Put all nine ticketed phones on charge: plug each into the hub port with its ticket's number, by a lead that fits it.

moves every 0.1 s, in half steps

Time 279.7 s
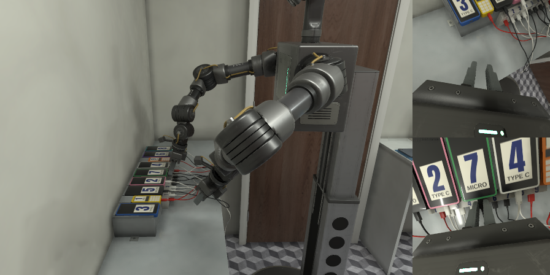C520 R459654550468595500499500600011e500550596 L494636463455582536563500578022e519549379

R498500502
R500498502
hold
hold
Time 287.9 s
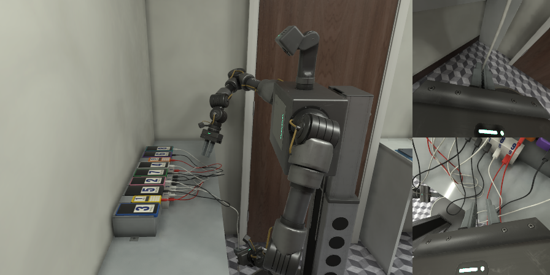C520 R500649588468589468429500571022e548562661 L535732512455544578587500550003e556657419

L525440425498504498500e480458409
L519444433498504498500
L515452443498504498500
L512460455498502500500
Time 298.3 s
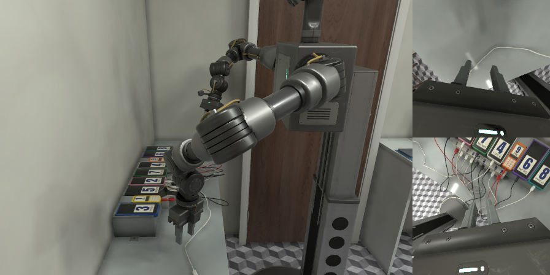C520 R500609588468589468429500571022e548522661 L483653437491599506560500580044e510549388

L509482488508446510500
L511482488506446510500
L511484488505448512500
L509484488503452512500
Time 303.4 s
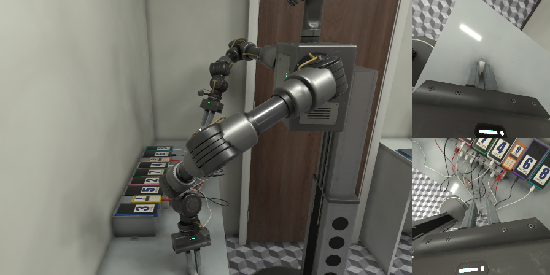C520 R500609588468589468429500571022e548522661 L491674420511594468406500467012e503565406

L498472500500508500500
L498442498500518500500
L496416498500534500500e491436472
L496406500500550500500
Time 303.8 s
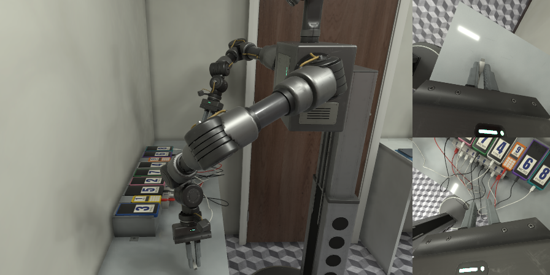C520 R500609588468589468429500571022e548522661 L491663420507594467402500480012e502557402

L494406508500558500500
L491416518498560500500e484428497
L486438539498562500500e473438525
L483462561498562498500e470464543
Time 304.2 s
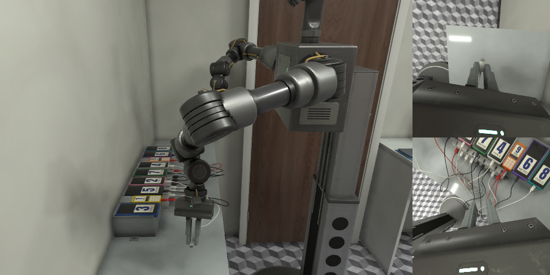C520 R500609588468589468429500571022e548522661 L489646424491594467403499523012e499543401

L482482583500560498500e471492557
L480494597500560500500e469502567
L479500601500560500500e471506573
L479502601500560500500e475504571
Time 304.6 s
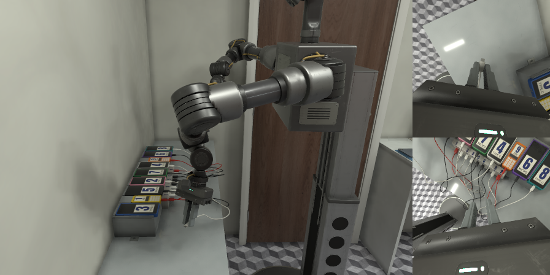C520 R500609588468589468429500571022e548522661 L485644443479594473422501563012e493542415

L479502603502562500500
L477504601502562500500
L474514595502560500500e494522542
L466524589500558500500
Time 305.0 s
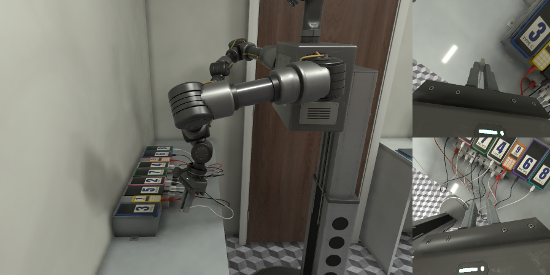C520 R500609588468589468429500571022e548522661 L480645465470594485458500591012e490544427

L459534572500556500500
L452538552502552502500
L445530528502542502500
L444520507502528500500
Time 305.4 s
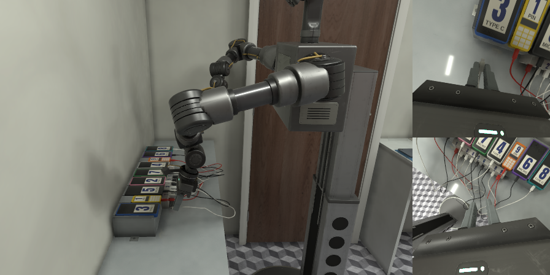C520 R500609588468589468429500571022e548522661 L470652477466594497493501600012e490549430

L452510500502514500500
L466504496
L480500497
L492498500500500500500
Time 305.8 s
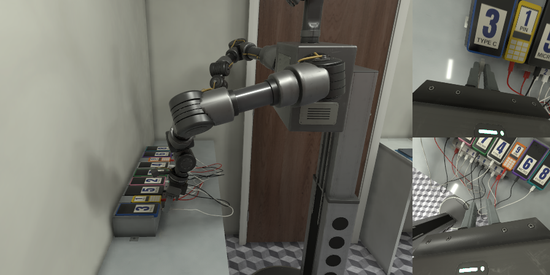C520 R500609588468589468429500571022e548522661 L463654477466594500500500600012e490549428

hold
hold
hold
hold
L504502498516500499500
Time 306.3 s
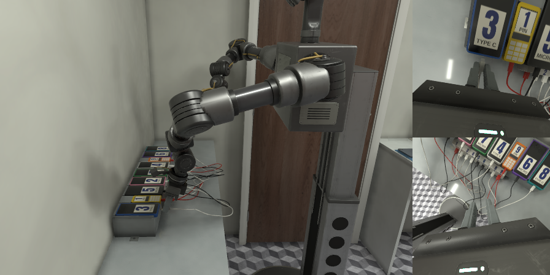C520 R500609588468589468429500571022e548522661 L462654477466594500500500600012e490549429

L504504498532500499500
L502502496542500500500e532512407
L500500498540500502500
L500498500526500501500
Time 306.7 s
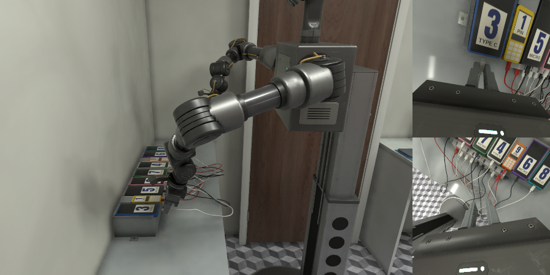C520 R500609588468589468429500571022e548522661 L463654476466591523499475597012e496551412

L500498502
hold
hold
hold
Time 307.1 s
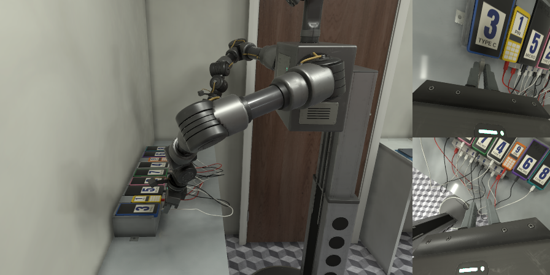C520 R500609588468589468429500571022e548522661 L462654477466590527499471596012e497551410

L498500498502500500500
L494500500
L492500500
L492500502
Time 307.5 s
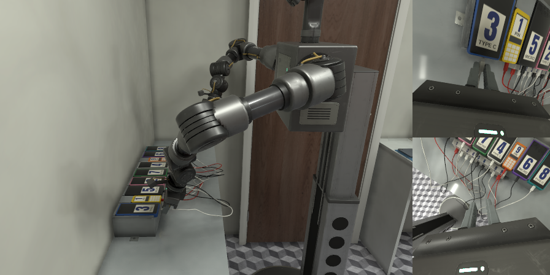C520 R500609588468589468429500571022e548522661 L461654477466590528499470595012e497552410

L490500502
L486500499
L484500499
L480500499
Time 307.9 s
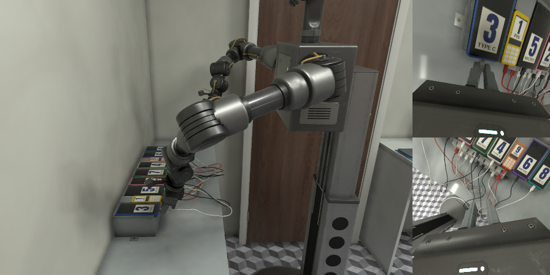C520 R501609588468589468429500571022e548522661 L460654477467590528500470596012e497552410

L476500499
L474500499
L476500499
L482500499
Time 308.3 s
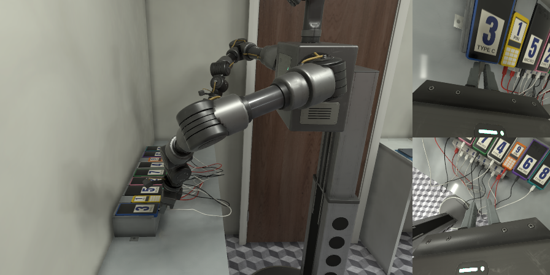C520 R501609588468589468429500571022e548522661 L459654477468591528500471596012e497551411

L490500500
L498500500
L500500500
hold
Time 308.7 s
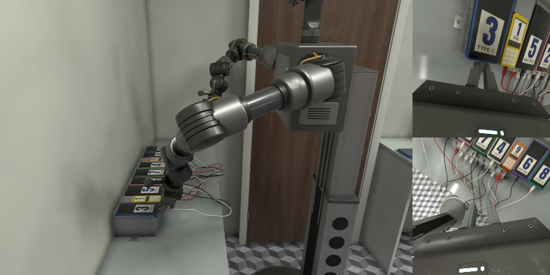C520 R500609588468589468429500571022e548522661 L459654477466590528500471596012e497552410

hold
L500498500500500502515
hold
hold
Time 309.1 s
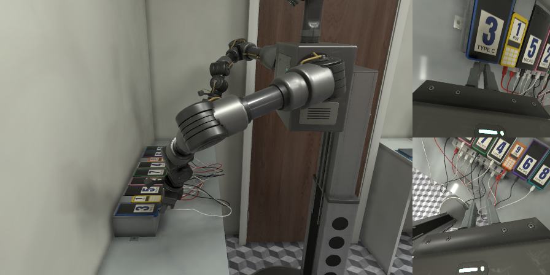C520 R500609588468589468429500571022e548522661 L459654477466590528500471596013e497552410

hold
hold
hold
L502498498
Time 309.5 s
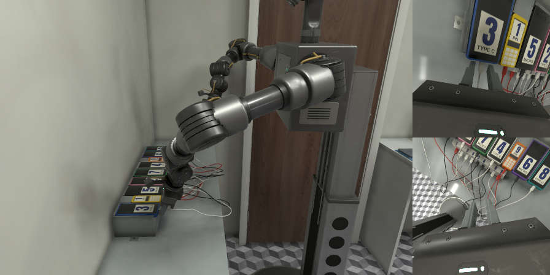C520 R500609588468589468429500571022e548522661 L459654477466590528500471596027e497552410

L510478492498500500500
L525454485494500500500
L549436480484504503500
L571432483476510507500e486436509
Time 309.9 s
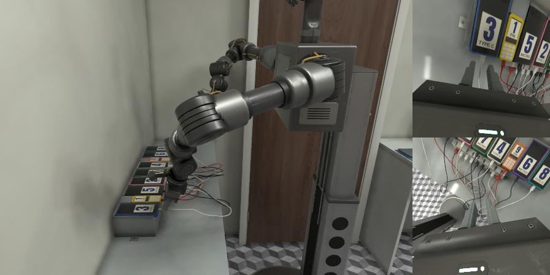C520 R500609588468589468429500571022e548522661 L465646474465591523501476597027e497545407

L584436494477520513500
L590442506481528519500
L590450512485532523500
L587454514489532524500e486498535
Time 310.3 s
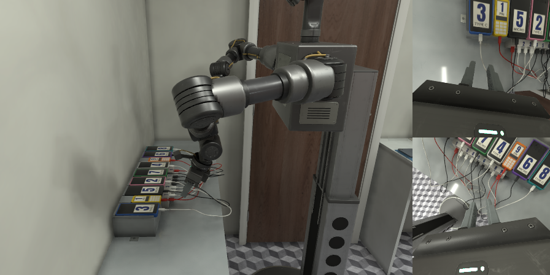C520 R500609588468589468429500571022e548522661 L483633474457588518521491597027e494537411

L575462513493528520500e486508539
L563468513495524516500
L549474512495520514500
L534482510498514510500
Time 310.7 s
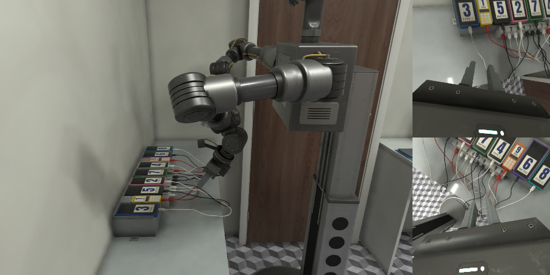C520 R500609588468589468429500571022e548522661 L497626476449583523539498592027e490536423

L518490505498508506500
hold
hold
hold
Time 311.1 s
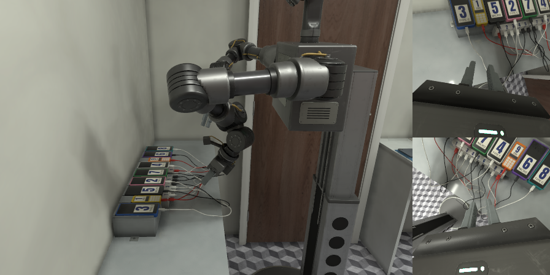C520 R500609588468589468429500571022e548522661 L499624477448582524542500591027e488533432

hold
hold
hold
hold
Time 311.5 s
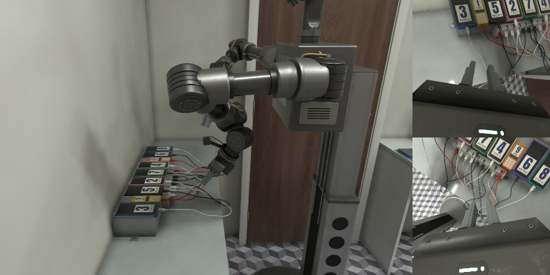C520 R500609588468589468429500571022e548522661 L499625477448582524542500591027e488533432

hold
hold
hold
hold
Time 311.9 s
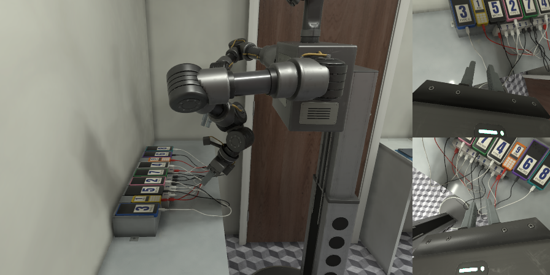C520 R500609588468589468429500571022e548522661 L499625477448582524542500591027e488533432

hold
hold
hold
hold
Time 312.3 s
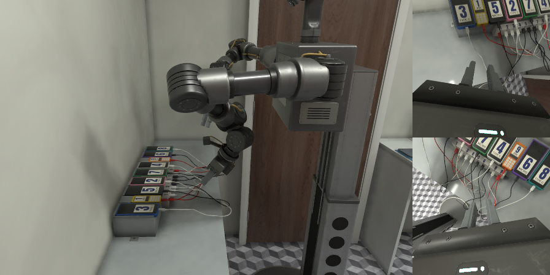C520 R500609588468589468429500571022e548522661 L499625477448582524542500591027e488533432

hold
hold
hold
hold
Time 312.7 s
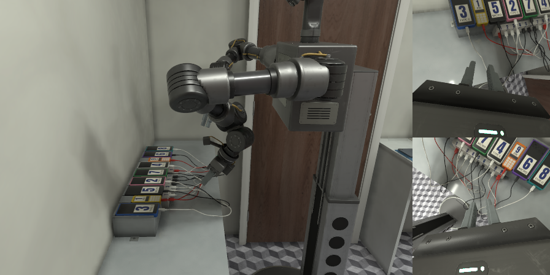C520 R500609588468589468429500571022e548522661 L499625477448582524542500591027e488533432

done
